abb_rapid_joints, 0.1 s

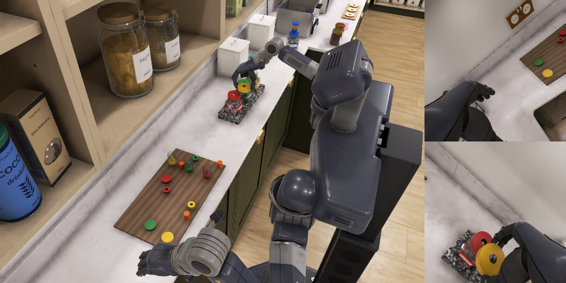R joints 84 81 -70 82 86 -72 -12, 487 -486 169, 0 1 -100, 99 11 0, 53, tips 15 11 124, 24 79 126, 7 79 125, -10 43 56, -22 42 51. L joints 103 71 -39 110 88 -107 -2, 299 457 259, 0 0 -100, -100 0 0, 96, tips 15 12 123, 21 -106 124, 4 -106 125, -13 -107 122, -28 -104 102. Torso joints 625. Base. Camera 37 760 1047, 32 -66 -68, -90 -44 0
T_ROB_R: MoveAbsJ [84.4,80.8,-70.4,82.1,85.8,-71.8,-12.3], vmax, fine, tool0;
T_ROB_R: g_MoveTo 53.3;
T_ROB_R: Set_thumb [15.0,10.8,124.5];
T_ROB_R: Set_index [23.9,79.4,125.5];
T_ROB_R: Set_middle [6.7,78.8,125.2];
T_ROB_R: Set_ring [-9.9,42.9,55.9];
T_ROB_R: Set_little [-21.8,41.8,50.9];
T_ROB_L: MoveAbsJ [102.8,71.3,-38.8,110.1,88.0,-106.6,-2.5], vmax, fine, tool0;
T_ROB_L: g_MoveTo 96.0;
T_ROB_L: Set_thumb [15.1,12.0,123.1];
T_ROB_L: Set_index [21.1,-105.7,124.2];
T_ROB_L: Set_middle [4.0,-106.2,125.3];
T_ROB_L: Set_ring [-12.5,-106.9,121.5];
T_ROB_L: Set_little [-28.1,-104.4,102.2];
Set_torso [625.5];
Set_base [0.0,0.0,0.0];

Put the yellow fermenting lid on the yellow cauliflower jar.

T_ROB_R: MoveAbsJ [82.9,81.9,-69.5,72.2,86.2,-71.2,-17.4], vmax, fine, tool0;
T_ROB_R: g_MoveTo 38.8;
T_ROB_R: Set_thumb [15.7,22.7,123.5];
T_ROB_R: Set_index [23.6,75.1,125.2];
T_ROB_R: Set_middle [6.5,72.0,123.9];
T_ROB_R: Set_ring [-10.1,43.1,55.8];
T_ROB_R: Set_little [-21.3,41.3,51.2];
T_ROB_L: MoveAbsJ [102.9,71.2,-38.9,110.2,87.9,-106.6,-2.5], vmax, fine, tool0;
Set_base [-0.1,-0.1,0.0];
